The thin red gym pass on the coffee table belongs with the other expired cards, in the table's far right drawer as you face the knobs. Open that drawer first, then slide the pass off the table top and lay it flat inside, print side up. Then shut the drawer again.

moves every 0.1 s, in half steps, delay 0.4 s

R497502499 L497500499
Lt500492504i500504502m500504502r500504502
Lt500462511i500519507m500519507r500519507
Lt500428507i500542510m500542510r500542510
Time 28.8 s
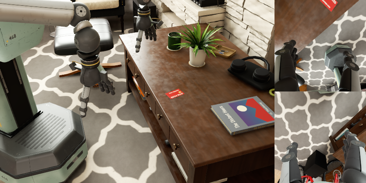C535 R462648449499600500547500588126t500425645i523574647m500574647r477574647e390557437 L507656577501600500453500412126t500576645i523426647m500426647r477426647e457555627

Lt500403490i500554508m500554508r500554508
Lt500411476i500551502m500551502r500551502
Li500532499m500532499r500532499
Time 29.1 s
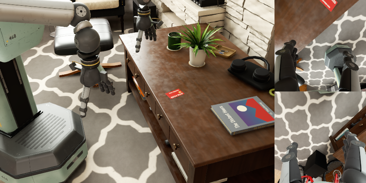C535 R462648449499600500547500588126t500425645i523574647m500574647r477574647e390557437 L507656577500600500453500412121t500569648i523430649m500430649r477430649e457555627

hold
Lt500478485m500517498
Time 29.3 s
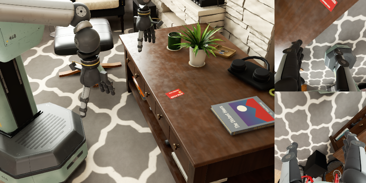C535 R462648449499600500547500588126t500425645i523574647m500574647r477574647e390557437 L507656577500600500453500412047t500522656i523458656m500458656r477458656e457555627

Lt500481486i500502500m500519498r500502500
R503504503503502497500t500503500i500496500m500496500r500496500 L500504500496486499500t500482486m500519499
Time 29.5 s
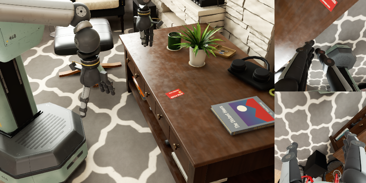C535 R462648449499600500547500588126t500425645i523574647m500574647r477574647e390557437 L507656577500600500452500412000t500483645i523485656m500474657r477485656e457555627

R511510507506506492500t500507500i500493500m500493500r500493500 L504510501487466498500t500484486i500501500m500519499r500501500
R521518512510508486500t500510500i500490500m500490500r500490500 L510516499476444497500m500517499
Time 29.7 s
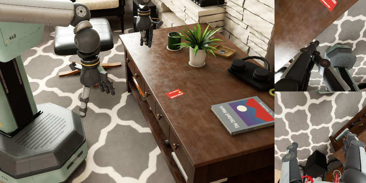C535 R462648449499600500547500588126t500425645i523574647m500574647r477574647e390557437 L507656577500600500452500412000t500480644i523490655m500470658r477490655e457555627

R531522517513510483500t500511500i500490500m500490500r500490500 L513518500470428497500t500483485m500520498
R533524519515514481500t500509499i500489499m500489499r500489499 L512518498466422500500t500482484m500518498
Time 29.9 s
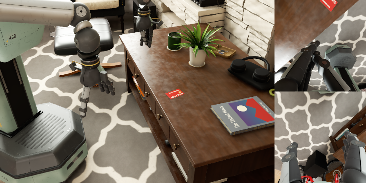C535 R462648449499600501547500588126t500425645i523574647m500574647r477574647e390557437 L507656577501600499454500411000t500480643i523490655m500469658r477490655e457555627

R534526521516514478500t500508500i500489500m500489500r500489500 L511518494463418503500t500481482m500511499
R533526519518512477500t500506500i500489500m500489500r500489500 L508516493463422508500t500481482m500512499e474576569
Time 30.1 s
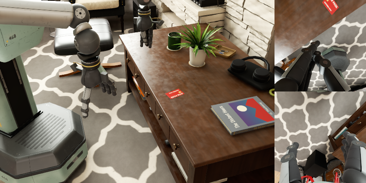C535 R465650451505600505550494586118t500431646i523567647m500567647r477567647e389560434 L508658577503599490476491403000t500482644i523490655m500469658r477490655e456560634

R535526518519514479500t500506500i500489500m500489500r500489500 L508514493460422513500t500479480
R536526520519514479500t500507500i500489500m500489500r500489500 L507512496457422518500t500483483
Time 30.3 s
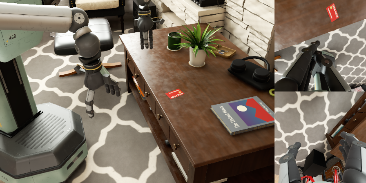C535 R469653453512599510554485583106t500437646i523560647m500560647r477560647e388564431 L510660577507597478505478403000t500483645i523490655m500471658r477491655e454567643

R536526520516514478500t500508500i500489500m500489500r500489500 L507510496456426520500t500483482m500511499
R535526518516514478500t500509499i500489500m500489500r500489500 L503510495455428523500t500481481m500510499
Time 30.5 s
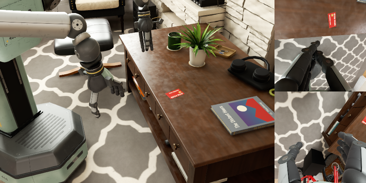C535 R472655455518597513556478580098t500440645i523555647m500555647r477555647e388566429 L511661576511595470527468409000t500484644i523491655m500471658r477491655e452571647

R534526521516512478500t500509499i500495500m500495500r500495500 L503508495454432526500t500483483
R534528521516514478500t500510500i500495500m500495500r500495500 L503510497453432530500m500509499
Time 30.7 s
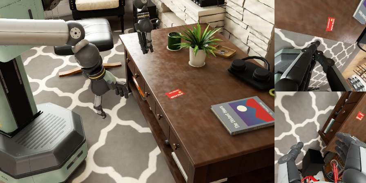C535 R476658457526595519558469575089t500443646i523549647m500549647r477549647e386571426 L512662575516590460554458427000t500484643i523491655m500471658r477491655e449580654

R536526520518514477500t500510500e496542487 L504512499452434534500
R536526520519514479500t500505500i500499500m500499500r500499500 L504514499451436537500t500482483m500509499
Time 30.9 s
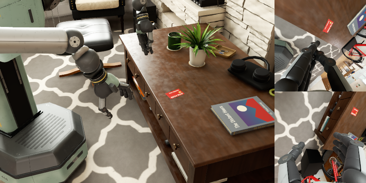C535 R481660459535591523559460570078t500446646i523543647m500543647r477543647e385575423 L513663574522584450575453453000t500485643i523491655m500472658r477491655e444588660

R536528520517514480500t500508499i500494499m500494499r500494499 L506518498450438541500t500482484m500509499
R536528520516514478500t500501500i500499500m500499500r500499500 L507520496451440543500t500481483m500509499e471540509
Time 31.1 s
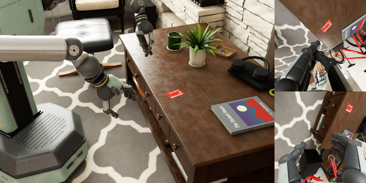C535 R486664462546585527559449562068t500453645i523539647m500539647r477539647e384583420 L514664574529575440590458491000t500486643i523491655m500473658r477491655e437602666

R536528520516514478500t500503500 L510524493452442545500t500479482e477536505
R534528521516514478500t500507500i500498500m500498500r500498500 L511532490452442547500t500482484m500509499e485532500
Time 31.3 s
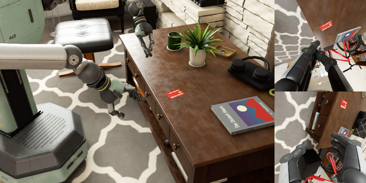C535 R491666465553579530558440555062t500457645i523537647m500537647r477537647e384588419 L515665574534567434594472520000t500487643i523491655m500474658r477491655e432609669

R535526522518512477500t500503500i500501500m500501500r500501500 L517536486451444551500t500480482e499534492
R536528520518512477500 L519546481452446553500t500479481
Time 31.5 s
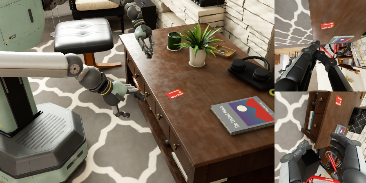C535 R495669467561573531556433549057t500460645i523534646m500534646r477534646e384594418 L516667573539561431589494545000t500487643i523491655m500474658r477491655e429614670

R536528520516514478500 L524550476456448554500t500483484
R535528522516514478500t500499500 L528558470460448557500t500479480
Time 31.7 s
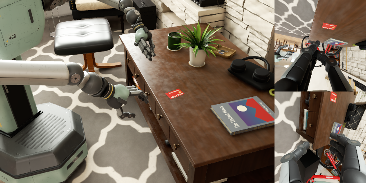C535 R499672469568566532553426541057t500461645i523535647m500535647r477535647e385600418 L518670572544555429576519562000t500487643i523491655m500474658r477491655e427618670

R536528522516514478500 L532564462460446559500t500480482
R536528520517514480500e517556528 L540566455464444558500t500483485
